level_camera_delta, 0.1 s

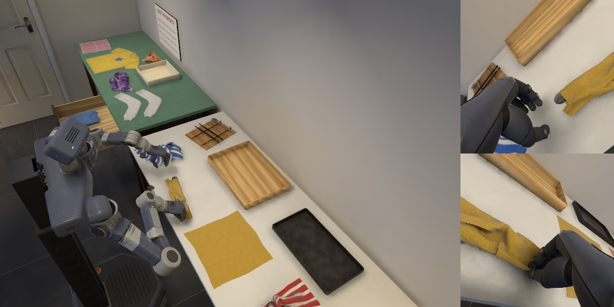R -252 1339 1044, 13 99 5, 94 -14 31, 0, tips 15 38 126, 22 50 126, 3 47 126, -12 47 122, -28 49 109. L -380 1257 1329, 0 100 0, -94 0 -34, 34, tips 15 -22 124, 21 -71 126, 4 -71 125, -13 -72 122, -28 -73 109. Base. Camera 2159, 0 66 75, 100 0 0

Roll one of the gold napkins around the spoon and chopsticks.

R500493500500499500500t502523491i497487495m501494497r500501500l500500500 L500500500t500500500i501500500m500500500r500500500l500500500 B500500500
